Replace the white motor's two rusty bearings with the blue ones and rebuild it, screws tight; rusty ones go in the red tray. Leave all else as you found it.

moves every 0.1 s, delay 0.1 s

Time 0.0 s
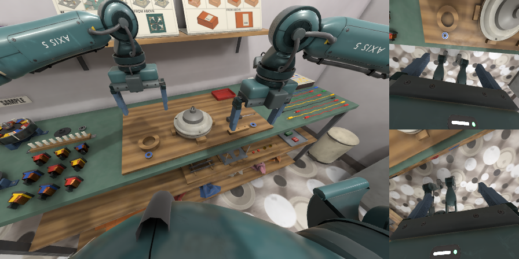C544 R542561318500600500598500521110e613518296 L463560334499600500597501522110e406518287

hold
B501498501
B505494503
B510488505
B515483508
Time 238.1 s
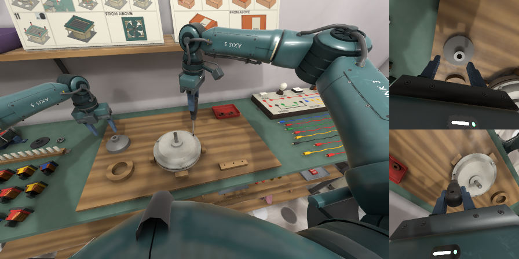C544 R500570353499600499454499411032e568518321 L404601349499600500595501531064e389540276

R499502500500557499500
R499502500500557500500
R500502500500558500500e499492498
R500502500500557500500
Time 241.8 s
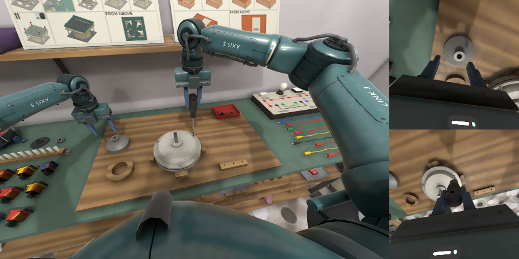C544 R499567353500600499597500524031e567522322 L404601349499600500595501531064e389540276

R500510499500491500500
R500508501500521500500
R501503501500543500500
R501501500500553500500e501494499
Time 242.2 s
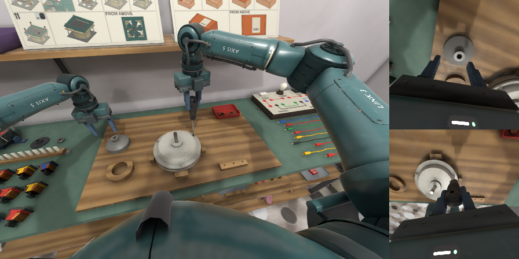C544 R499570353500600500592501540032e568524322 L404601349499600500595501531064e389540276

R501501500500555500500
R501501500500556500500
R501501500500555499500
R500501500500555499500
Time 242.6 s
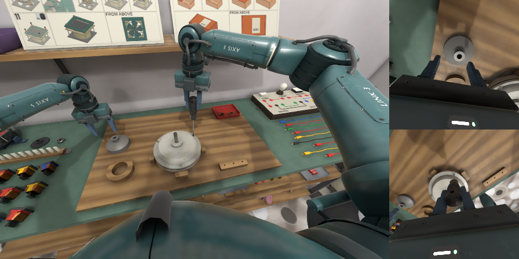C544 R499570353499600500593500462032e568522322 L404601349499600500595501531064e389540276

R500501500500554500500
R501501499500554500500e500494499
R501501499500555500500
R500501499500555500500
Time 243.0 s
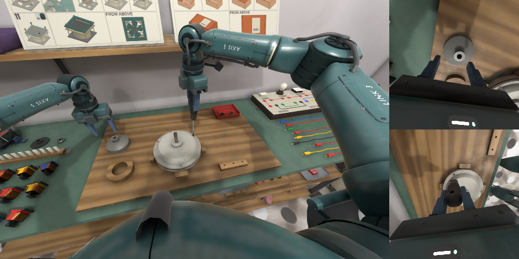C544 R499570353499600499536499407032e568521322 L404601349499600500595501531064e389540276

R500501500500555499500
R500501500500554499500
R500501499500554500500e501493498
R500501499500555500500
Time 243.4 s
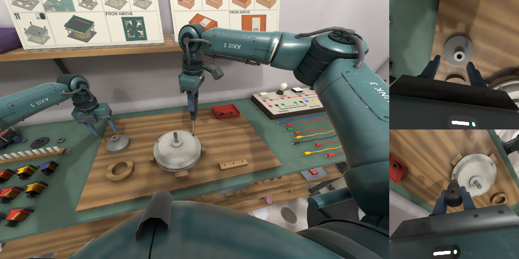C544 R499570353499600499457499410032e568519321 L404601349499600500595501531064e389540276

R499501500500555500500
R499502500499555499500
R499502500499552500500
R500502500500533500500
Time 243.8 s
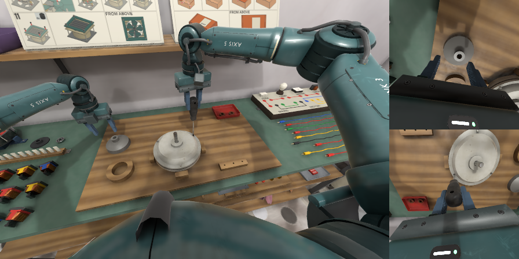C544 R499570353499600499405499469032e568516321 L404601349499600500595501531064e389540276

R500502500500513500500
hold
hold
R500502501500523500500
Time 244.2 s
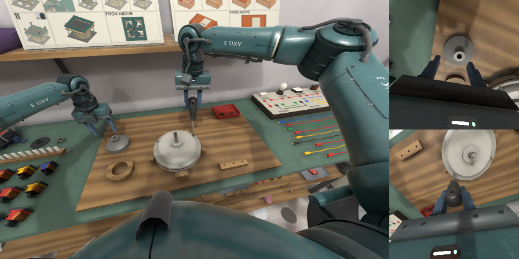C544 R499570353499600499400499497031e568515320 L404601349499600500595501531064e389540276

R500502501500545500500e499493498
R500502501500554499500
R500502501500552499500
R500502501500534500500
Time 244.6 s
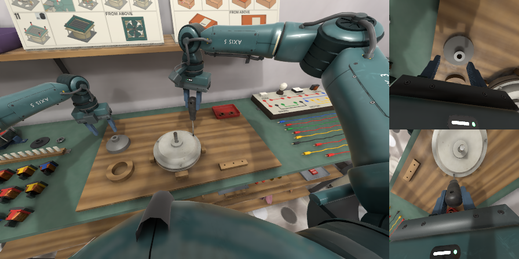C544 R499570353499600500411499545032e567513320 L404601349499600500595501531064e389540276

hold
hold
hold
R500502500499496500500
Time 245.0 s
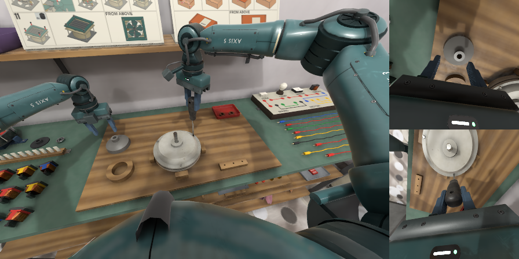C544 R499570353499600500426499568032e567512320 L404601349499600500595501531064e389540276

R500501500499491500500
R500500500500492500500
R500499500500496500500
R500494500
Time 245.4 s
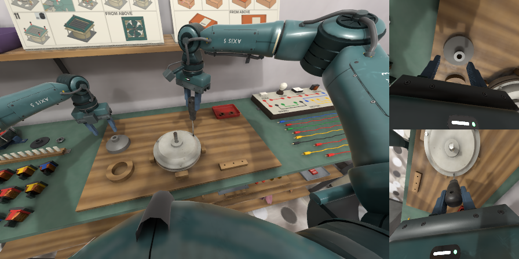C544 R499570353499600499421500562032e567513320 L404601349499600500595501531064e389540276

R500489500500496500500
R500484499500482500500
R499481499500465500500
R496482499500452500500
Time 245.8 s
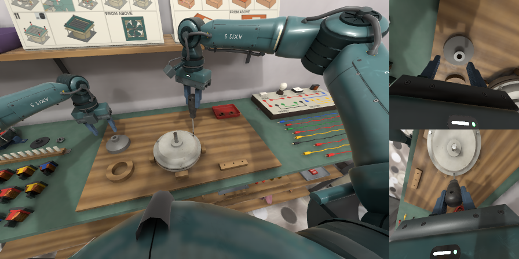C544 R499566353499600499414500552032e567512319 L404601349499600500595501531064e389540276

R492486498500446500500
R487492497501443500500
R482497496501442500500e486502502
R480500496500442500500e483503502
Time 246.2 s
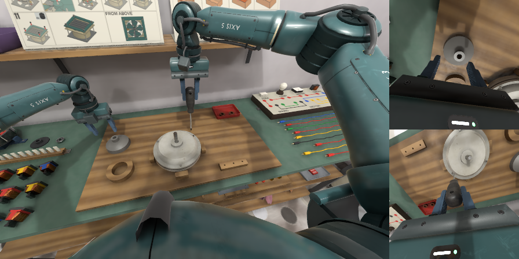C544 R496560352499600499403499478032e564512320 L404601349499600500595501531064e389540276

R480500496500443500500e483505502
R480500496500443501500e482506503
R480500497500443501500e482505502
R479500497500443500500
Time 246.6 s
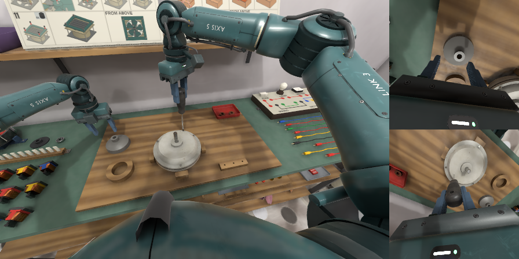C544 R487560350499600499453499412032e557514321 L404601349499600500595501531064e389540276

R479500497500443500500
R479500496500443500500
R479500496500442501500
R479499496501442501500
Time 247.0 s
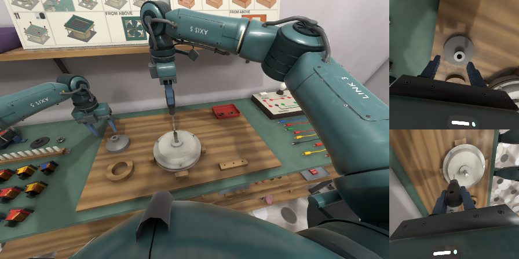C544 R478560348500600499536499407032e548516321 L404601349499600500595501531064e389540276

R478500496501443500500
R478500496500443500500
R478500496500443500500
R478499495500442500500
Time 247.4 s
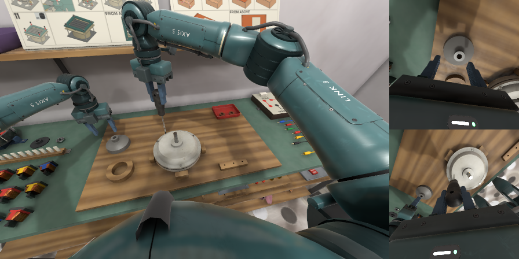C544 R469560347499600499594500466032e538518320 L404601349499600500595501531064e389540276

R479500495501443500500
R485505497501450500500
R491509498500459500500
R496507499500476500500
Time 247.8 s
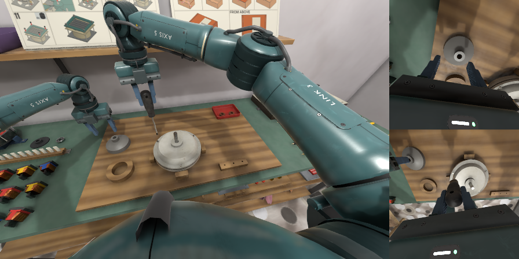C544 R460561345500600500589501545032e530519317 L404601349499600500595501531064e389540276

R499502500500492500500
hold
hold
R500499500500500500500
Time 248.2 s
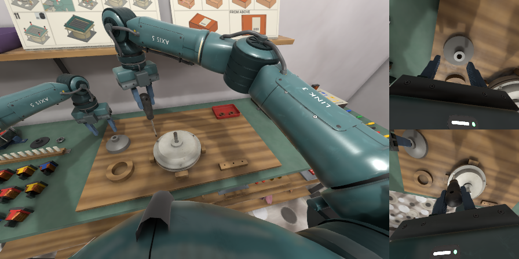C544 R459562345500600499577501563032e529521317 L404601349499600500595501531064e389540276

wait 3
R501505499
R501511499
R501513500
R501512500
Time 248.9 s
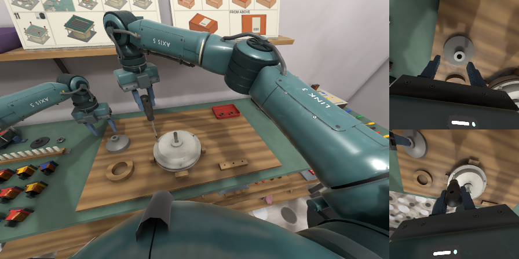C544 R459565344500600500577501563032e529522318 L404601349499600500595501531064e389540276

R501510500
R500508500
R500505500
hold
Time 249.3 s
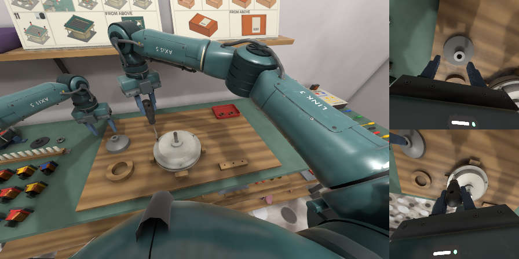C544 R460568344499600499578501563032e530524319 L404601349499600500595501531064e389540276

R500505500
hold
R500504500
R500500500
R500496500
R500495499
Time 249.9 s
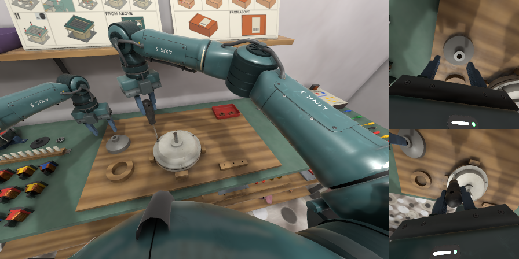C544 R460568344499600500578501563032e530523319 L404601349499600500595501531064e389540276

R499497498
R499504498
R499508499
R500507500
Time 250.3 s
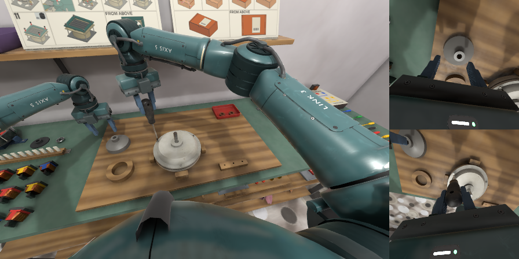C544 R459568344500600499577501563032e530523319 L404601349499600500595501531064e389540276

hold
hold
hold
R501503500499523500500
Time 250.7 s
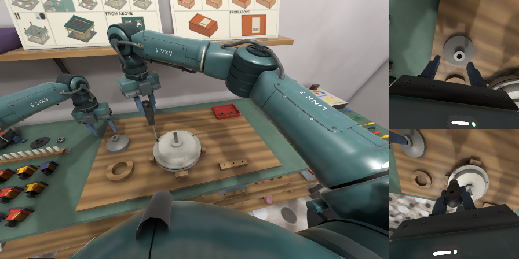C544 R459569344499600500578501563032e530524319 L404601349499600500595501531064e389540276

R501503500499547500500
R500503499499557500500
R500503499499558500500
R500503498499557500500
